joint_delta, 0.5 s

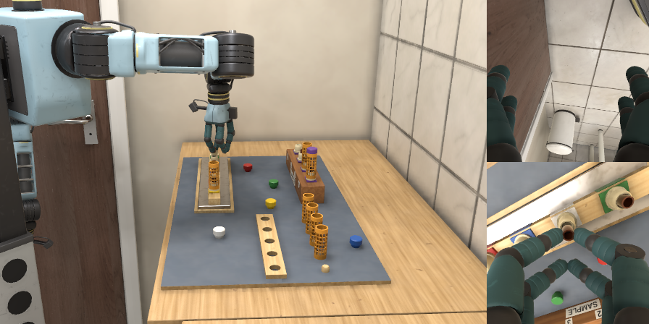R joints 88 41 -104 97 85 -73 37, 486 -160 996, 3 1 -100, 94 34 3, 7, tips 19 -11 131, 19 12 131, -19 7 128, -19 -8 128. L joints 23 32 -128 64 -156 39 -31, 73 338 585, -11 29 -95, -68 -72 -14, 112, tips 19 66 131, 19 -66 131, -19 -66 131, -19 66 131. Torso joints 825. Base. Camera -516 -1171 1463, 69 64 -34, 68 -74 0

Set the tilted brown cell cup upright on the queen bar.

R482509494506476529505493t500505498i500493497m500499500r500500500 B500500500
